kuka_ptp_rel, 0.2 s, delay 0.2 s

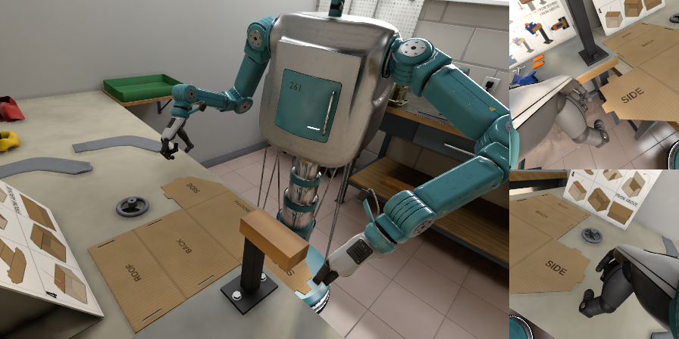R joints -10 22 17 119 41 -78 12, 362 -321 73, -9 35 -93, 98 -11 -14, 28, tips 16 17 106, 16 76 107, 6 44 74. L joints 53 63 -76 93 80 -35 20, 463 294 68, -20 -31 -93, -97 20 14, 27, tips 16 -18 106, 16 -76 107, 6 -44 74. Torso joints 390. Base. Camera 942 394 588, -71 -48 -52, -61 79 9

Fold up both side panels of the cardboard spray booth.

R: PTP_REL {A1 -1.00, A2 2.16, A3 -0.68, A4 0.91, A5 0.90, A6 1.65, A7 1.93}
R: GRIP(27.7)
L: PTP_REL {A1 -4.37, A2 -0.15, A3 6.47, A4 1.24, A5 -1.86, A6 -2.17, A7 -0.12}
SET_torso({t1 -17.9})
